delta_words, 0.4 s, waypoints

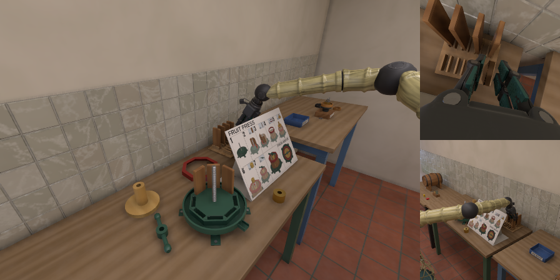R 178 431 1039, -37 87 33, 66 0 75, 30. Base. Camera 575, -1 45 89, 100 2 0

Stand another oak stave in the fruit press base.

R down 5 near 1 tipaway 0 close 30 B500500500
